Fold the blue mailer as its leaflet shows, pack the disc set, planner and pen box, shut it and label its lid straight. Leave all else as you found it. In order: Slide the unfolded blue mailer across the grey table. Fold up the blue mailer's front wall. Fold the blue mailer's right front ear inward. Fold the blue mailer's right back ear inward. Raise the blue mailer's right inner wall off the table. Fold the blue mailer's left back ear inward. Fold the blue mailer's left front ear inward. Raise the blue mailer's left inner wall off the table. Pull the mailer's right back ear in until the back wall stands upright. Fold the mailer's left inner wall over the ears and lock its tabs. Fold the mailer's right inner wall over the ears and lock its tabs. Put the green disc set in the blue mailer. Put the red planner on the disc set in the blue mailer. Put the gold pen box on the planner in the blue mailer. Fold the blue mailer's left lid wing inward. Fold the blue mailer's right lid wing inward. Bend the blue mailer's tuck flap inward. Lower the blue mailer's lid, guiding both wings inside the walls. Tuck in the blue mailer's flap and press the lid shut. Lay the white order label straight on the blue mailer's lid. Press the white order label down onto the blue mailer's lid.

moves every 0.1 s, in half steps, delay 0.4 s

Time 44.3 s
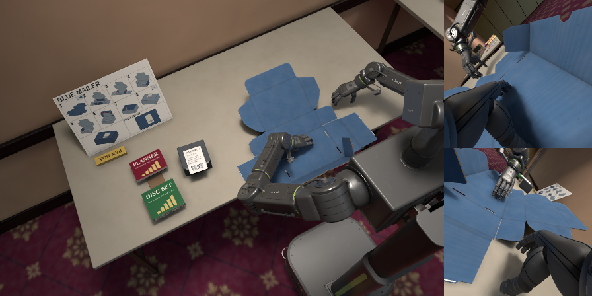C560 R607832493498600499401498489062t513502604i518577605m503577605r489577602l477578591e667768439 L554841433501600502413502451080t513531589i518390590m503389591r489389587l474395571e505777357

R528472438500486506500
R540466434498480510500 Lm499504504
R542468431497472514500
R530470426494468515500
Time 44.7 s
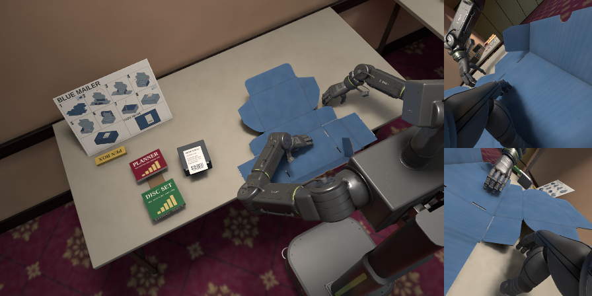C560 R600834490499600500401499489062t513502604i518577605m503577605r489577602l477578591e665769438 L554841433501600502413502451080t513531589i518390590m503389591r489389587l474395571e505777358

R512468425494468515500 Lm497506504
R486468429494474515500i502499500 Lt501498502
R461470438495482513500 Lm496507505
R442476452496488509500
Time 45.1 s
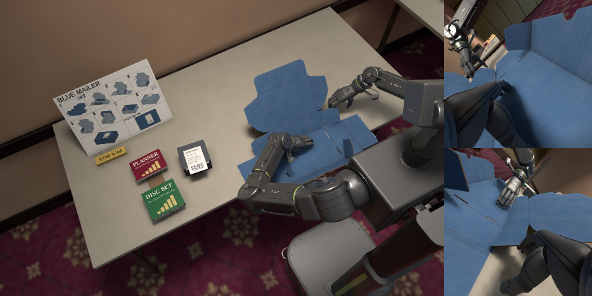C560 R605829481494600499402493479063t513502604i516577605m503577605r489577602l477578591e675769436 L554841433501600502413501451080t513531589i518390590m505387590r489389587l474395571e505777358

R426484465497490507500 Lm496508505
R417494481498484506500i501502500
R412502492498474504500i500501500 Lm496509505
R444502501499472502500i499500500
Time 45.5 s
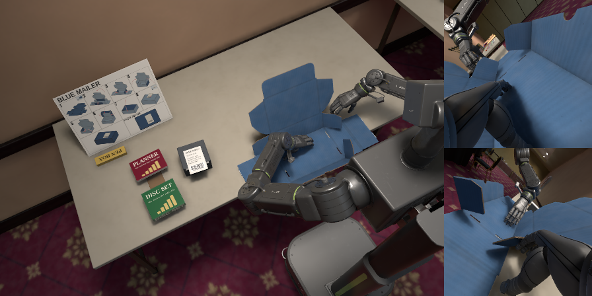C560 R601824470486599495407485466062t513502604i518575605m503577605r489577602l477578591e680769433 L554841433501600502413501451080t513531589i518390589m504387590r489389587l474395571e506777358

R492494508500476500500i499500500
R551486508499488502500r500502501 Lm497510505
R594480502500502506500 Lt501497502
R609482487497516514500
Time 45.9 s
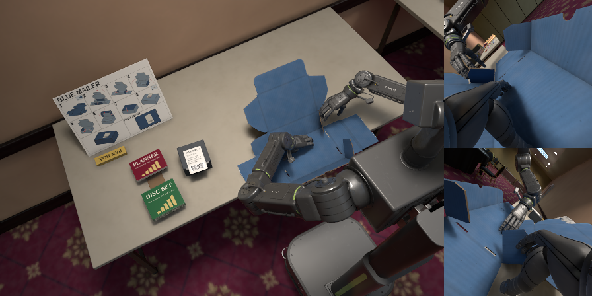C560 R590824467484598492411482458062t513502604i519577605m503576605r489575602l477578591e672771435 L554841433501600502413502452080t513531589i518390589m503388590r489389587l474395571e506777358

R604490467496528520500 Lm497511506
R591496453495536524500
R579502446496542526500
R573504444494544526500 Lt502497503i500499500
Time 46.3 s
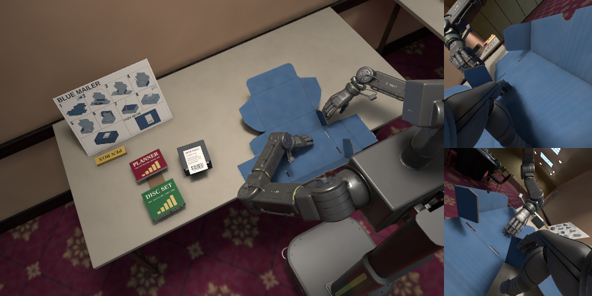C560 R597822468483598491414480453062t513502604i518577605m503577605r489578603l477578591e673769436 L554841433501600501413501452080t513532588i518390589m503388590r489389587l474395571e506777358

R571506443493544527500 Lm498511507
R570508440493544527500 Lm498512507
R570510440495544528500
R569510442496544526500 Li500501500
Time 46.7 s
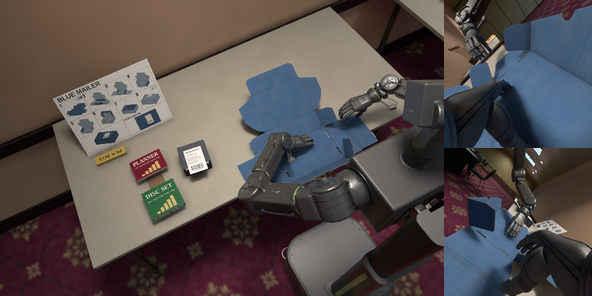C560 R611821461468595494410468471062t513502604i518577605m503577605r489578603l477578591e692767425 L554841433501600502413502451080t512531588i518390589m503388590r489389587l474395571e506777358

R567510443496542526500 Lm499513507
R559508451495536522500
R546506463496528516500
R531504476498520510500 Lm499513507
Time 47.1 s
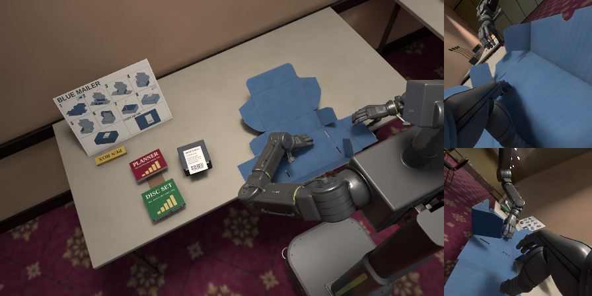C560 R621822452453588500412453493062t513502604i518577605m503577605r489578603l477578591e707762411 L554841433501600502413502451080t513532588i518389589m503388590r489389587l474395571e506777358

Lt502496504
Lm499514507
Lm500514507
hold
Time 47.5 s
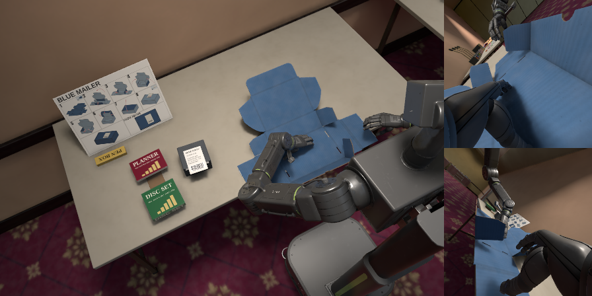C560 R630822445444583508418444511062t513502604i518577605m503577605r489577603l477578591e713761395 L554841433501600502413502451080t513532588i518390589m502388590r489389587l474395571e506777358

hold
R502506494501504503500
R507510488501510507500 Lm500515508
R513522475505518513500
R519530465509528519500
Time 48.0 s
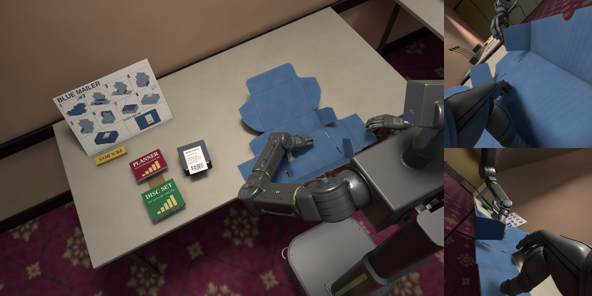C560 R631823444443582510420442513062t513502604i518577605m503577605r489577603l477578591e714762391 L554841433501600502413502451080t513532589i518390589m503388590r489389587l474395571e506777358

R525540456512534522500
R528544453513540527500
R527546451513540527500
R527548451513542527500 Lm500516507
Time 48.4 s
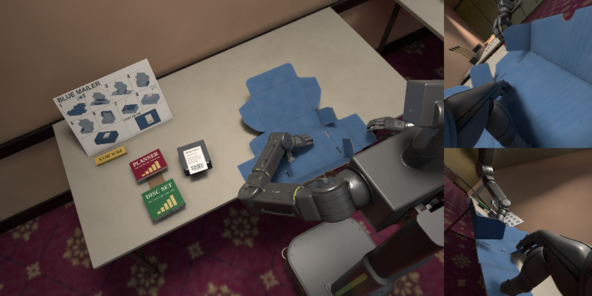C560 R633825442439578516424437518062t513502604i518577605m503577605r489577603l477578591e712766382 L554841433501600502413502451080t513532589i518390589m503388590r489389587l474395571e506777358

R527550451513542527500
R524558452513540527500
R520578463510534523500
R512598477508528518500
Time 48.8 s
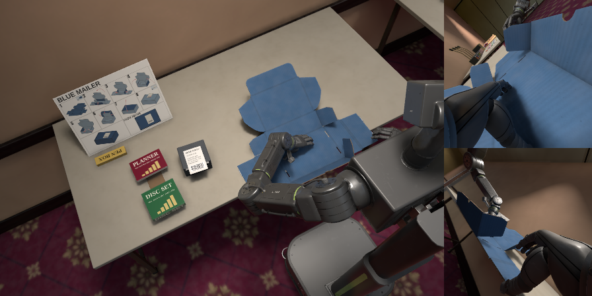C560 R637831436434568532438427527062t513502604i518577605m503577605r489577603l477578591e705773366 L554841433501600502413502451080t513532589i518390589m503388590r489389587l474395571e506777358

R499592502 Lt502495504
R485574526 Lm501517507
R477546545
R474520552
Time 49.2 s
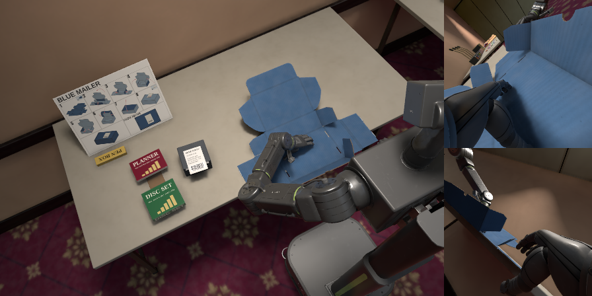C560 R641843429434554552457416533062t513502604i518577605m503577605r489577603l477578591e688783353 L554841433501600502413502451080t513531589i518390589m503388590r489389587l474395571e506777358

R476490548500496500500
R479464541501492498500 Lt501495505
R484440533499480497500r500500499
R488426523496470494500
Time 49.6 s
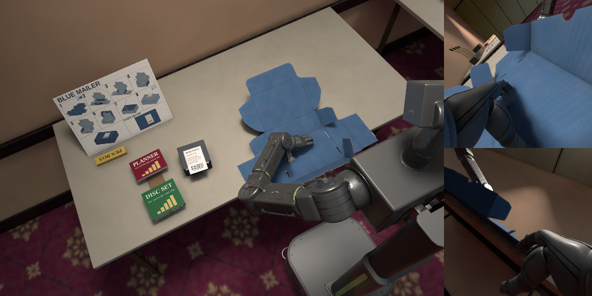C560 R639852433435552555460415534062t513502604i518577605m503577605r489577603l477578591e681789359 L554841433501600502413502451080t513532588i518390589m503389590r489389587l474395571e506777358

R488420519495460491500 Lm501517507
R487420516494456489500
R482426517493452484500
R479432515492452482500
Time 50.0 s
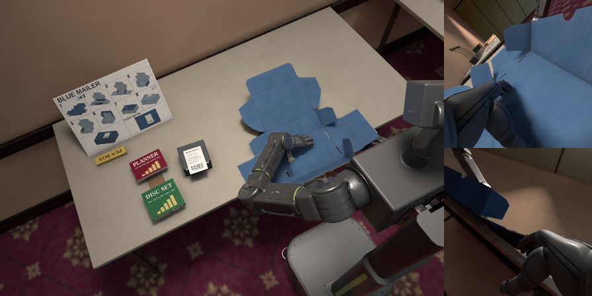C560 R636846439432553551457415532062t513502604i518577605m504577605r489577602l477578591e683790363 L554841433501600502413502451080t513531589i518390589m503389591r489389587l474395571e506777358

R477436514493452480500 Lm502515507
R475438513494454478500m500501501e558448585
R471440514495454476500 Lm502514508e500498506
R465440512495456474500
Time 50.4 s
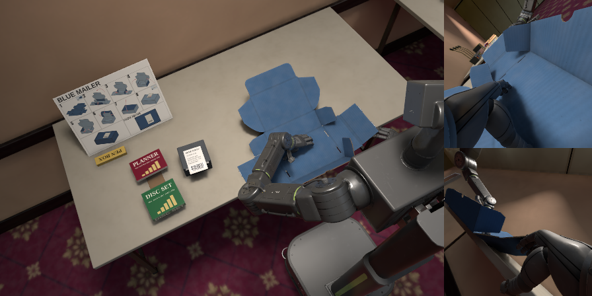C560 R634834442426559532445420523062t513502604i518577605m503576605r489577602l477578591e696782369 L554841433501600502413502451080t513531589i518390589m503391591r489389587l474395571e506777358

R456440512498456473500 Lm502513508
R448442511499458471500m500500499
R440444508501458470500 Lm502513507
R437446506502460468500
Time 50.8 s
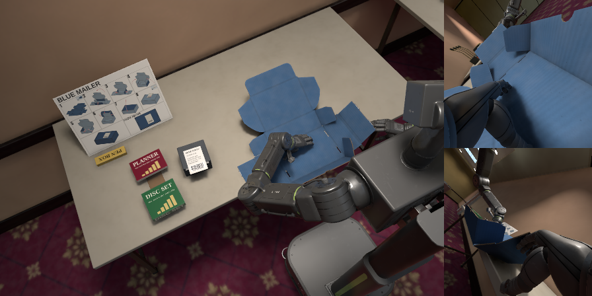C560 R630825443428569511432428510062t513502604i518577605m503577606r489577602l477578591e706774383 L554841433501600502413502451080t513531589i518390589m503391591r489389587l474395571e505777358

R429452499504466469500 Lt500495503
R421460493504472469500 Lm502512506
R414466488506476470500m500502500
R409472484508478471500
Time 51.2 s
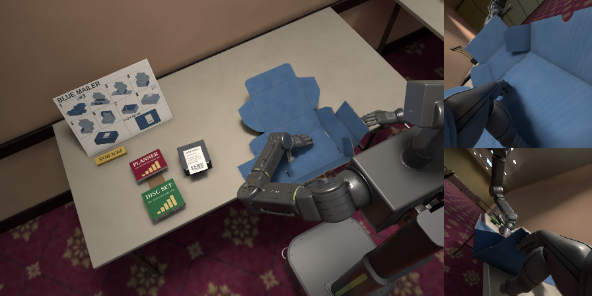C560 R622816444440580495421439492062t513502604i518576605m503576605r489577602l477578591e710765399 L554841433502600502413502450080t513531589i518390589m503391592r489389587l474395571e505776358

R409482480509482467500e442520563 Lm502511506
R407494473511488463500 Lt500496504
R408508466513492458500
R410516465516496457500i500502500m500499500
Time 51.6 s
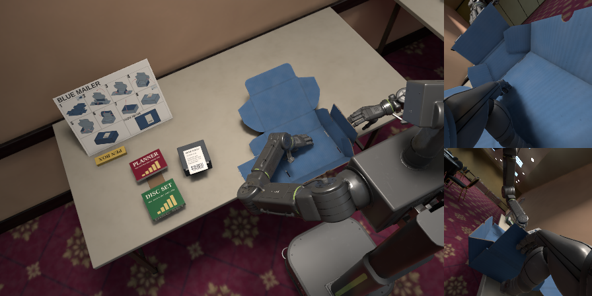C560 R610811443456589488414454478062t513502604i518576605m503576605r489577602l477578591e706760414 L554841433502600502413503450080t513531589i518390589m503391592r489389587l474395571e505776358

R416516468516498457500i500503500 Lm502510505
R431508474516500461500
R464484492512500470500
R500458511509502482500t500498500i500508499m500503500r500502500l500502499 Lm502509505
